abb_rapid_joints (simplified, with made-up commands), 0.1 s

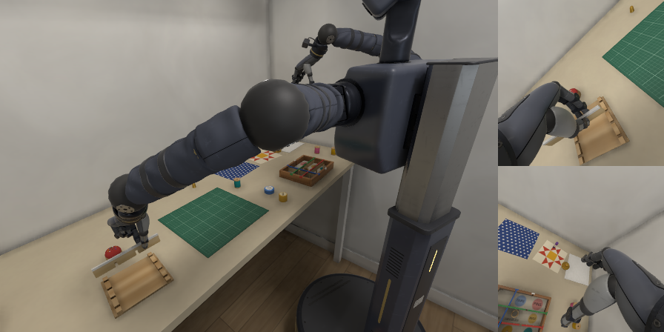R joints 113 33 -83 110 -99 89 -111, 501 -59 402, 0 0 -100, 99 16 0, 96, tips 15 -12 123, 21 106 124, 4 106 125, -13 107 122, -28 104 102. L joints 72 130 -105 90 136 -33 -54, 164 713 126, 0 1 -100, -97 -26 0, 0, tips 15 -39 124, 24 -54 125, 7 -54 126, -10 -41 57, -21 -41 52. Torso joints 710. Base. Camera -393 664 542, 82 -39 -42, -46 -89 -6
T_ROB_R: MoveAbsJ [113.5,32.6,-82.7,109.6,-99.1,88.6,-111.5], v10, fine, tool0;
T_ROB_R: g_MoveTo 96.0;
T_ROB_R: Set_thumb [15.0,-12.1,123.1];
T_ROB_R: Set_index [21.1,105.7,124.2];
T_ROB_R: Set_middle [4.0,106.3,125.3];
T_ROB_R: Set_ring [-12.5,106.7,121.6];
T_ROB_R: Set_little [-28.1,104.4,102.2];
T_ROB_L: MoveAbsJ [72.3,130.1,-105.4,89.8,136.2,-32.7,-53.9], v10, fine, tool0;
T_ROB_L: g_MoveTo 0.3;
T_ROB_L: Set_thumb [15.2,-39.1,124.5];
T_ROB_L: Set_index [24.2,-54.4,125.1];
T_ROB_L: Set_middle [7.0,-54.5,125.8];
T_ROB_L: Set_ring [-9.5,-41.3,57.2];
T_ROB_L: Set_little [-21.2,-40.6,52.2];
Set_torso [709.6];
Set_base [0.0,0.0,0.0];

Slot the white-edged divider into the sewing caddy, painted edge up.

T_ROB_R: MoveAbsJ [114.0,32.7,-82.4,110.6,-98.8,89.1,-110.6], v40, fine, tool0;
T_ROB_R: Set_thumb [14.9,-12.0,123.1];
T_ROB_L: MoveAbsJ [73.1,130.8,-105.8,89.6,136.5,-33.2,-54.8], v40, fine, tool0;
T_ROB_L: g_MoveTo 0.0;
T_ROB_L: Set_thumb [16.1,-52.6,119.4];
T_ROB_L: Set_index [22.5,-47.8,122.7];
T_ROB_L: Set_middle [6.2,-47.4,121.7];
T_ROB_L: Set_ring [-10.5,-42.2,56.5];
T_ROB_L: Set_little [-21.2,-41.6,51.4];
Set_base [-14.4,-0.1,0.6];
